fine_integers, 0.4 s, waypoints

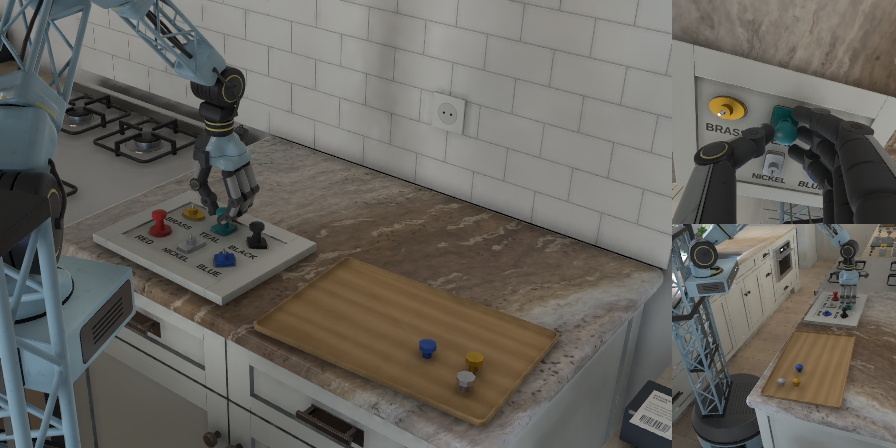R 794 11 984, 0 0 -100, -20 -98 0, 27, tips 0 -24 175, 30 18 176, 0 26 178, -30 17 176. Camera -863 -718 1913, 85 25 -47, 29 -96 2
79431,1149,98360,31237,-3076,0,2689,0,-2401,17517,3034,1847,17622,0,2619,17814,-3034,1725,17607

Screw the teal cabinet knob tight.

79487,1047,98428,27567,-14928,11,1213,0,-1656,17238,3034,1864,17628,0,1696,17572,-3034,1752,17614
